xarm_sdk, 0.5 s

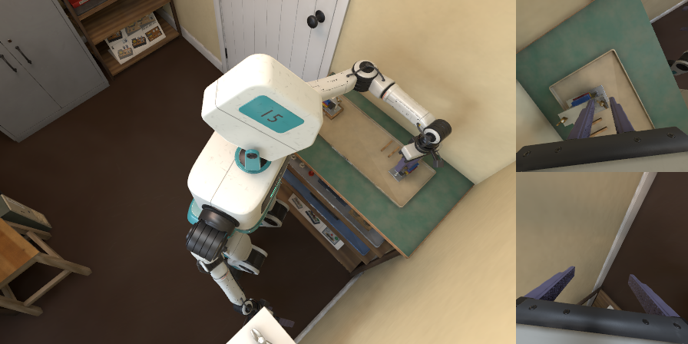R 344 -300 412, 62 14 -77, -78 11 -61, 128. L 525 372 890, 0 0 -100, -69 -73 0, 37. Base. Camera 257 -356 2038, -18 37 -91, 90 44 0
right.set_servo_cartesian([344.3, -300.4, 411.6, -141.5, 10.4, -89.7])
right.set_gripper_position(850)
left.set_servo_cartesian([525.2, 372.4, 890.1, -179.9, 0.0, -43.3])
left.set_gripper_position(244)
base.move(0.0, 0.0, 0.0)

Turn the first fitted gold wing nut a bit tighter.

right.set_servo_cartesian([344.5, -300.2, 411.6, -141.4, 10.3, -89.7])
left.set_servo_cartesian([524.4, 373.1, 889.7, -180.0, 0.1, -92.5])
left.set_gripper_position(0)
base.move(-0.2, 0.0, 0.0)
